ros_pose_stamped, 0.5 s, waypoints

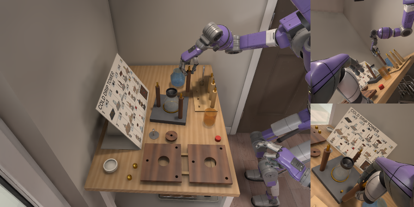R 570 -137 193, -1 0 -100, 99 15 -1, 17, tips 15 29 125, 24 61 125, 7 60 125, -10 40 63. L 294 283 95, 58 -53 -62, -46 42 -78, 73, tips 15 -3 125, 24 -91 126, 6 -90 125, -10 -40 66. Base. Camera 644 781 827, 9 -73 -68, -100 -7 -5
right_pose: {position: {x: 0.5698, y: -0.1372, z: 0.1925}, orientation: {x: -0.652, y: -0.758, z: 0.004, w: 0.004}}
right_gripper: {position: 0.0169}
right_thumb: {thumb_x: 0.0154, thumb_y: 0.0291, thumb_z: 0.1245}
right_index: {index_x: 0.0236, index_y: 0.0614, index_z: 0.1252}
right_middle: {middle_x: 0.0065, middle_y: 0.0605, middle_z: 0.1252}
right_ring: {ring_x: -0.0099, ring_y: 0.0405, ring_z: 0.0629}
left_pose: {position: {x: 0.2943, y: 0.2830, z: 0.0951}, orientation: {x: -0.364, y: 0.824, z: -0.398, w: 0.174}}
left_gripper: {position: 0.0726}
left_thumb: {thumb_x: 0.0152, thumb_y: -0.0029, thumb_z: 0.1246}
left_index: {index_x: 0.0241, index_y: -0.0906, index_z: 0.1257}
left_middle: {middle_x: 0.0064, middle_y: -0.0902, middle_z: 0.1254}
left_ring: {ring_x: -0.0100, ring_y: -0.0404, ring_z: 0.0661}
base: {forward: 0.0000, left: 0.0000, turn_left: 0.000}

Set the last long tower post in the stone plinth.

right_pose: {position: {x: 0.5936, y: -0.1148, z: 0.1775}, orientation: {x: -0.656, y: -0.755, z: 0.002, w: 0.001}}
right_gripper: {position: 0.0135}
right_thumb: {thumb_x: 0.0154, thumb_y: 0.0308, thumb_z: 0.1247}
right_index: {index_x: 0.0240, index_y: 0.0602, index_z: 0.1255}
right_middle: {middle_x: 0.0064, middle_y: 0.0595, middle_z: 0.1255}
right_ring: {ring_x: -0.0099, ring_y: 0.0405, ring_z: 0.0628}
left_pose: {position: {x: 0.2941, y: 0.2829, z: 0.0952}, orientation: {x: -0.363, y: 0.824, z: -0.398, w: 0.174}}
left_gripper: {position: 0.0731}
left_thumb: {thumb_x: 0.0153, thumb_y: -0.0030, thumb_z: 0.1246}
left_index: {index_x: 0.0241, index_y: -0.0908, index_z: 0.1257}
left_middle: {middle_x: 0.0063, middle_y: -0.0899, middle_z: 0.1254}
left_ring: {ring_x: -0.0100, ring_y: -0.0404, ring_z: 0.0662}
base: {forward: 0.0002, left: -0.0002, turn_left: 0.000}
